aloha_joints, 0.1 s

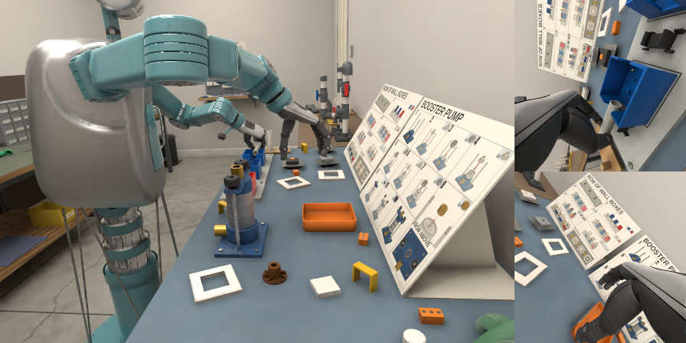R joints 111 62 -110 120 56 -62 69, 517 -262 153, 0 0 -100, 100 0 0, 85, tips 15 -3 124, 21 97 125, 4 96 125. L joints 43 40 -56 120 4 -91 26, 502 236 51, 19 53 -83, -94 34 0, 6, tips 15 -32 124, 15 -61 125, 7 -45 63. Torso joints 275. Base. Camera 241 -1037 382, 19 93 -31, 97 -22 -7
[0.754, 0.701, -0.978, 2.103, 0.068, -1.584, 0.454, 0.06, 0.015, -0.032, 0.124, 0.015, -0.061, 0.125, 0.007, -0.045, 0.063, 1.936, 1.074, -1.915, 2.094, 0.969, -1.083, 1.209, 0.88, 0.015, -0.003, 0.124, 0.021, 0.097, 0.125, 0.004, 0.096, 0.125, 0.275, 0.000, 0.000, 0.000]

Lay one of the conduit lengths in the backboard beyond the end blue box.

[0.748, 0.700, -0.978, 2.092, 0.071, -1.573, 0.456, 0.00, 0.017, -0.046, 0.119, 0.018, -0.047, 0.120, 0.007, -0.045, 0.063, 1.936, 1.074, -1.915, 2.094, 0.969, -1.083, 1.209, 0.89, 0.015, -0.003, 0.124, 0.021, 0.097, 0.125, 0.004, 0.097, 0.125, 0.275, 0.000, 0.000, 0.000]
